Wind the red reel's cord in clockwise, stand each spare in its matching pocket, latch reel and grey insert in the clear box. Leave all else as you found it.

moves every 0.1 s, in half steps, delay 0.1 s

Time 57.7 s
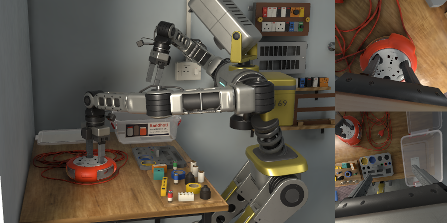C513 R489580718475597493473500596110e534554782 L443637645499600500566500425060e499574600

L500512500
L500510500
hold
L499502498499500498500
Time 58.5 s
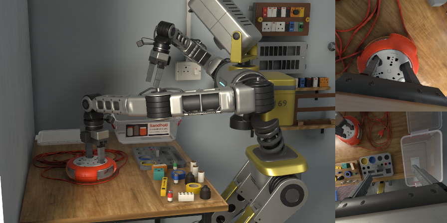C513 R489580718475597493473500596110e534554782 L443639645501600500566500425060e499576601

hold
hold
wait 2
L500476500
L499452498
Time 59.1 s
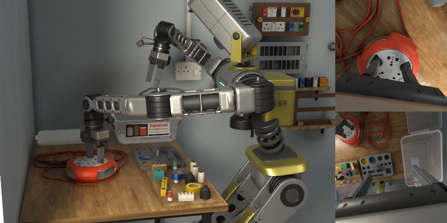C513 R489580718475597493473500596110e534554782 L443639645501600500567500425055e499576601

L502438490501504502500
L508440479501508502500
L517456451500514500500
L526474427500522500500
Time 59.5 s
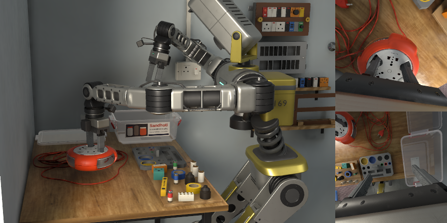C513 R489580718475597493473500596110e534554782 L444627642500600501563500423055e499571597

L530490412500526500500
L532496411499528498500
L532498411499528498500
L530498412500528500500
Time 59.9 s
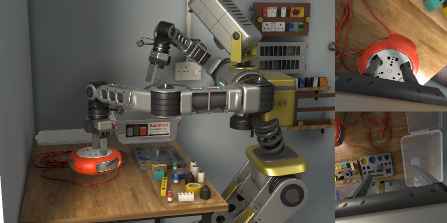C513 R489580718475597493473500596110e534554782 L450625624501600500547500412055e503569578

L530500412500526500500
L529506419498524501500
L524516436498520501500
L515526456499514498500
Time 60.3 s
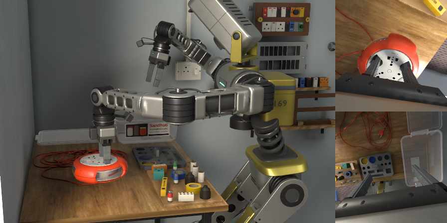C513 R489580718475597493473500596110e534554782 L456626606500600500530500405055e512569562

L508536474499508498500
L504542489
L502544499
L500540500
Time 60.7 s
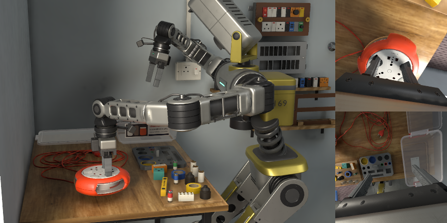C513 R489580718475597493473500596110e534554782 L458634601501600500525499403055e515572557

L500524500
hold
hold
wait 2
L500500500500500500510
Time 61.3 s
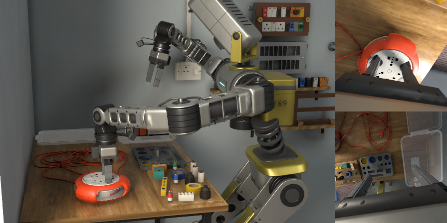C513 R489580718475597493473500596110e534554782 L458639601501600500525500403055e515575558

L500500500500500500505
hold
hold
hold
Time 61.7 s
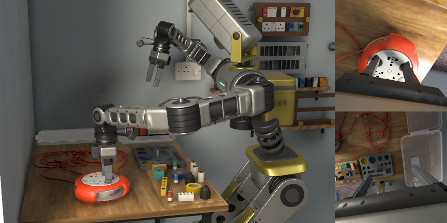C513 R489580718475597493473500596110e534554782 L458639601501600500525500403060e515575558

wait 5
R490512469499492503500 L502476499
R481526434495484504500 L500450500502498499503
R472538405494476507500 L497440497508486499500
R466542392491472509500 L493448494515470493509
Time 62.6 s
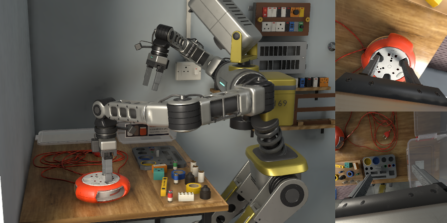C513 R487584709474596489465501594110e530553779 L458632601501600501526501404063e515573557

R464546382491470509500e428484447 L489466490522458490500
R465546380491468509500e426488439 L487482491525452488508
R465546380492468510500e426496433 L487494491527450488500
R465546380490470511500e427508428 L485496491528450489507
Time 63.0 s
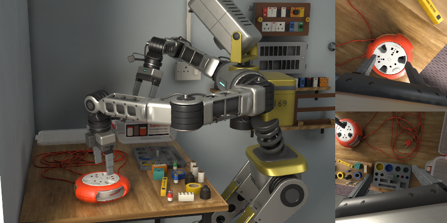C513 R479594685472593478445503584110e515550768 L456626599505598518555512417080e516572555

R465546380489470509500e432514423 L484498490526448490500
R465546380491468509500e438520421 L486498489525448488507
R465544380492468510500e443520414 L484498490527450488500
R465546380492468510500 L484498490528450489507
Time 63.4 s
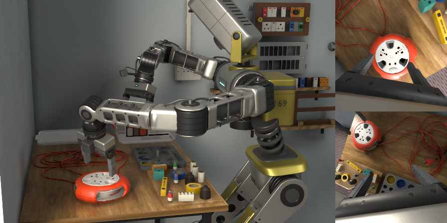C513 R472604660472590466428504569110e500552752 L453625597502592538583520447094e519575552

R465546380489470509500 L482498489526450490500
R466546381489470509500 L481496487526450490509
R466544381490470511500e471540408 L481500487525450488500e520506482
R468544385492470510500e481538405 L483504488525452488500e523510483
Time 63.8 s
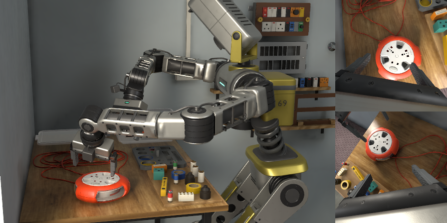C513 R465614634476585454414503551110e491559733 L449624595491583555597520486110e523578549

R471542403493476508500 L487516491521462493500e516516486
R474542424494484505500 L490526493514476496500
R478542442497492503500 L495520498505488498500
R481542454499496503500
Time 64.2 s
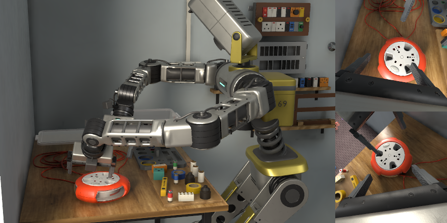C513 R460623615480582447407501537110e488568715 L446628593481576562598514512110e527581546

R484542459
R485538467 L500500500
R491524480
hold
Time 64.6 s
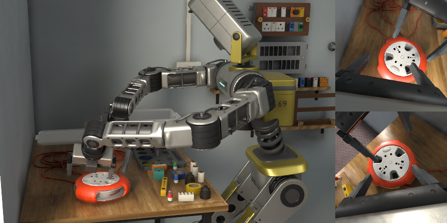C513 R457631607480582447406500535110e488574705 L446629593481576562598514513110e527581546

hold
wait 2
R500506500
R499516503
R499524503
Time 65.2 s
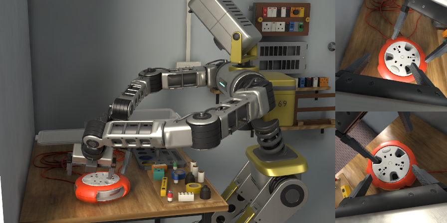C513 R456632607480582446407500536110e488575704 L446629593481576562598514512110e527581546

R499520503
R501522502
R501528502
R501530502
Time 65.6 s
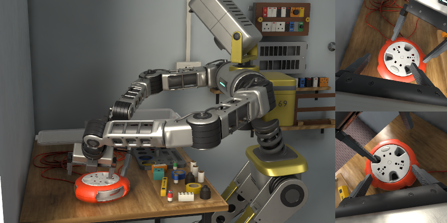C513 R456634607479581445407500536110e489577705 L446628593481576562598514512110e527581546

hold
R501532502
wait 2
R501534502 L496510500
R501536502 L494516501502502499500
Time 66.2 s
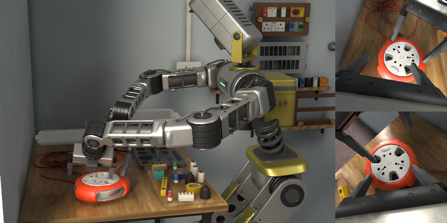C513 R456634607479581445407500536110e488577705 L446628593481576562598514512110e527581546

R501540502 L496520500
R501544502 L494520496
R501546502 L479514488
L463508482
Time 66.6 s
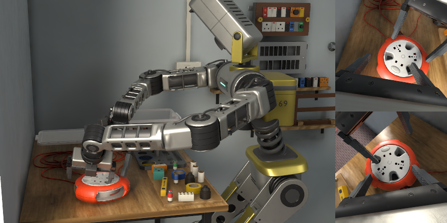C513 R456634607479580444407500536110e489577705 L446632593482576563598514512110e526583547

R501548502 L453504484
L449504495
L451502507
L455504518
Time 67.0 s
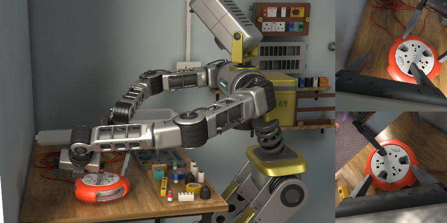C513 R456634607478580444407500536110e489578705 L436632591482576563598514511110e519583555

L463504530
L469506538
L480506544
L492506545
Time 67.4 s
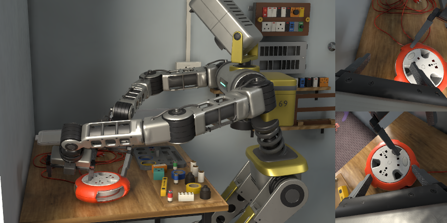C513 R456634607478580444407500536110e488578705 L430632598482576563598514511110e511583564

L506506543
L515508542
L525508535
R501550502 L533508529
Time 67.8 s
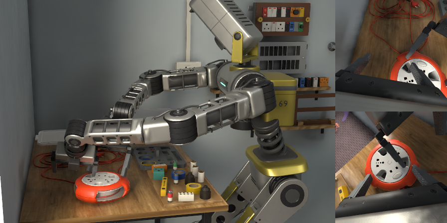C513 R456634607478580444407500536110e488578705 L433631607482576563598514511110e512583563

L540508515
L543506502
L543504489
L539504480
